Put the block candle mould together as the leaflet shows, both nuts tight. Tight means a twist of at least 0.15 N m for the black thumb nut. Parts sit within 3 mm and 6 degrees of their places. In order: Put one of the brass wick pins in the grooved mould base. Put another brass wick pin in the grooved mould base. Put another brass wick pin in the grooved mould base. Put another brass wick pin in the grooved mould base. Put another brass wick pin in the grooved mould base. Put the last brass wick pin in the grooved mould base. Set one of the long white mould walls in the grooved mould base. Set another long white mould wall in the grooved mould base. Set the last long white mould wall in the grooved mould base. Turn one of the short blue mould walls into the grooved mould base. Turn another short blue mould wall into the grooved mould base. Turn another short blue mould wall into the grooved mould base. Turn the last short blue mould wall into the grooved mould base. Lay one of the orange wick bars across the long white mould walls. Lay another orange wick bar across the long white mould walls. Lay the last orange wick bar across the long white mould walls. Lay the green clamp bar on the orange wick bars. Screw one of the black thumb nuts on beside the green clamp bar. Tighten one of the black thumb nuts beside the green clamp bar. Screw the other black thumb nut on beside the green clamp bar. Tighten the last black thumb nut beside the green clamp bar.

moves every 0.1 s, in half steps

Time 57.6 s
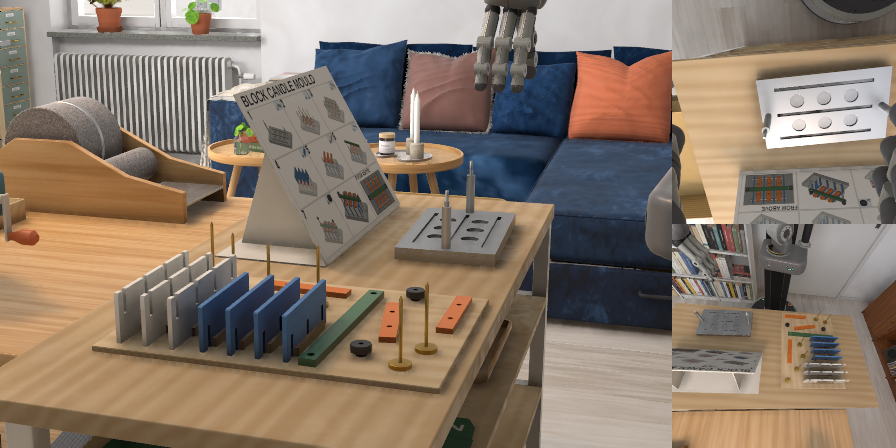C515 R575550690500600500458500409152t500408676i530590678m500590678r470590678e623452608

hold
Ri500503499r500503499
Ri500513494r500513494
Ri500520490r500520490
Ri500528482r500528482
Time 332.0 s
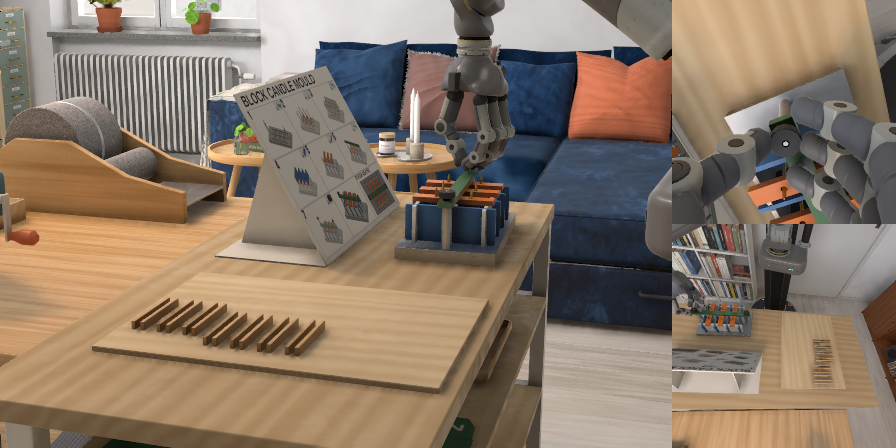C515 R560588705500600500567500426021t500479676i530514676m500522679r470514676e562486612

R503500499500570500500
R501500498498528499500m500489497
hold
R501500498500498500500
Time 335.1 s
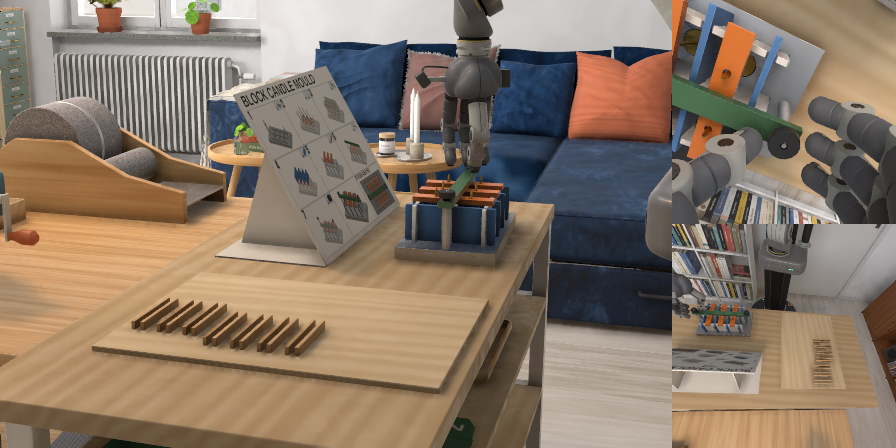C515 R560588705500600500480500598033t500470676i530527678m500527678r470527678e589470624

R502500501500392500500
R500500500500392500500
R500500500500394500500
R501500498500394500500
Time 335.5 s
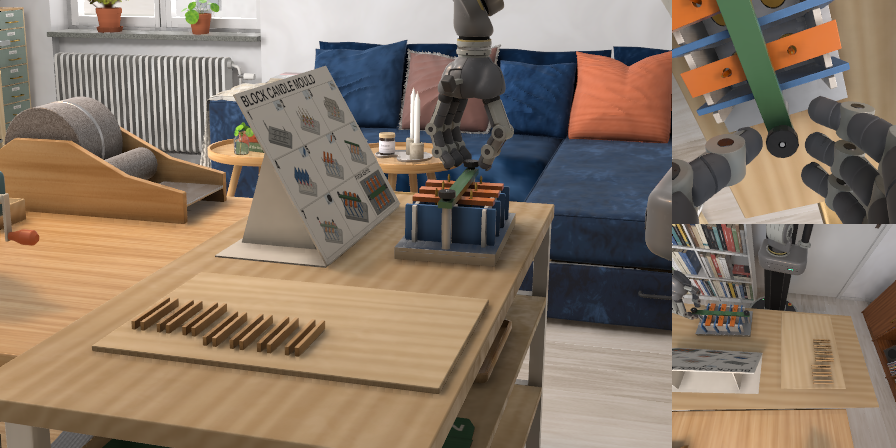C515 R560588705500600500414500551033t500470676i530527678m500527678r470527678e595468628

R500500500500392500500
R500500500500392500500e520498514
R500500500500392500500
R500498500500392500500
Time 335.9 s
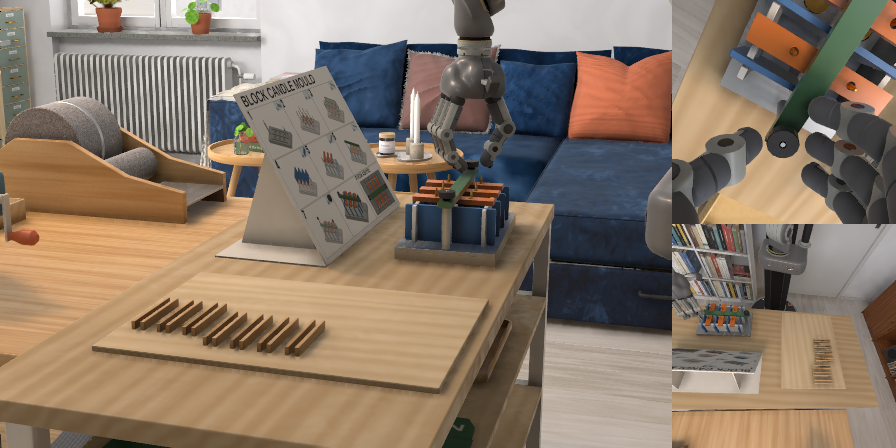C515 R560588705500600500402500481033t500470676i530527678m500527678r470527678e601468631

R502498501500394500500
R500500500500394500500
R500500500500392500500
R500500500500392500500
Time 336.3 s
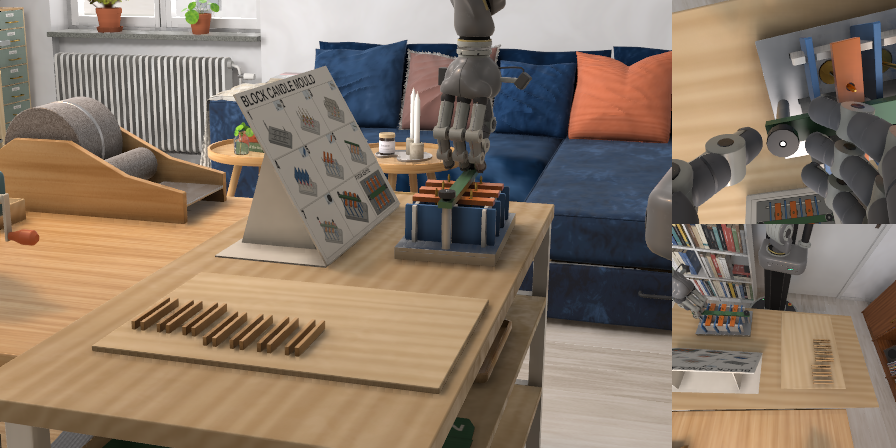C515 R560588705500600500457500410033t500470676i530527678m500527678r470527678e607468634

R500500500500396500500
R500500500500430500500
R500500500500474500500
hold
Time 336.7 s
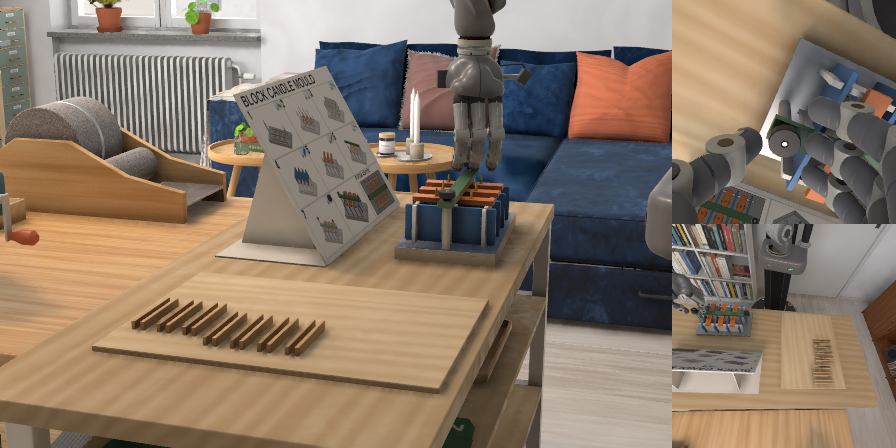C515 R560588705500600500508500400033t500470676i530527678m500527678r470527678e610468636

hold
Rt500503500i500497500m500497500r500497500
R500500500500500500500t500505500i500495500m500495500r500495500
Rt500505500i500495500m500495500r500495500
Rt500505500i500495500m500495500r500495500
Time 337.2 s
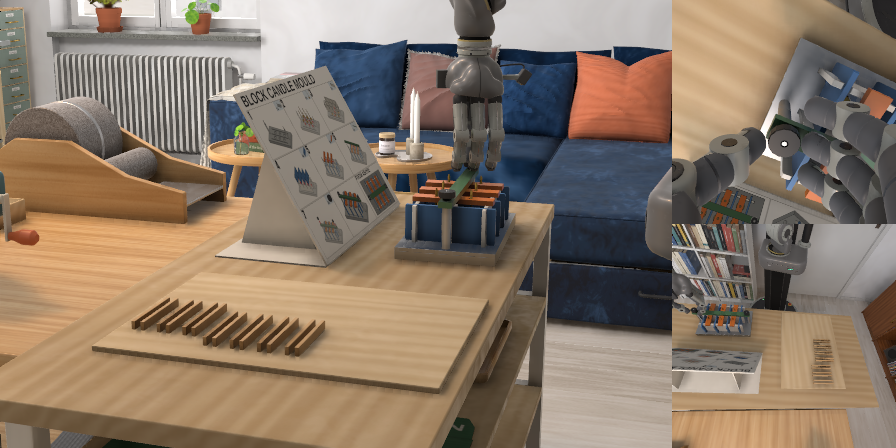C515 R560588705500600500508500400026t500474676i530523678m500524678r470523678e610468636

Rt500505500i500495500m500495500r500495500
Rt500503499i500499499m500498499r500499499
Rt500512495i500495498m500493497r500495498
Rt500521490i500491496m500489495r500491496
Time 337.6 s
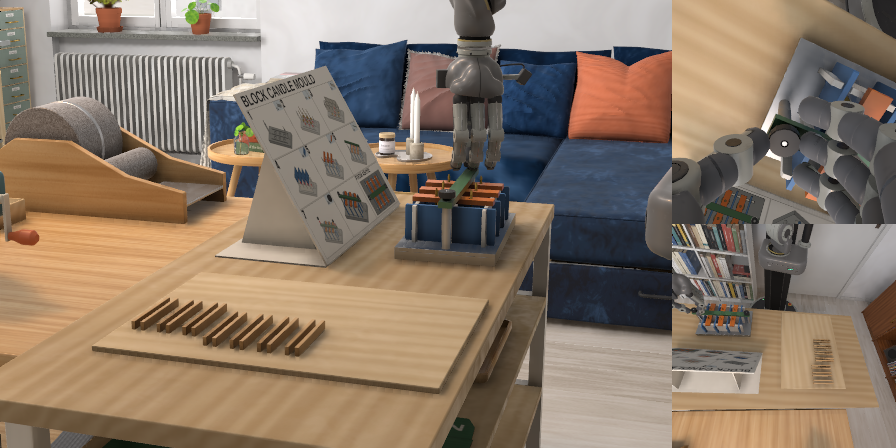C515 R560588705500600500508500400022t500476676i530520678m500522678r470520678e610468636

R500500500500504500500t500520491m500488496
R499498497500538500500t500519492i500493498m500486496r500493498
R500498496500580500500t500517493
R500498496500602500500t500516494
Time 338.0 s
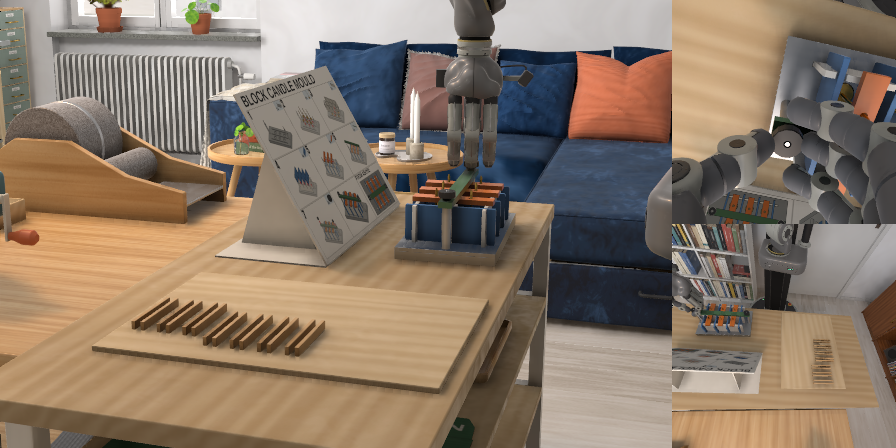C515 R560588706500600500487500401019t500480674i530511674m500523678r470511674e608468635

R499498495500608500500t500515494
R499498495500610500500t500514495i500501501r500501501
R496498495500610500500t500513496m500486496
R496498495500610500500t500511496i500502501r500502501
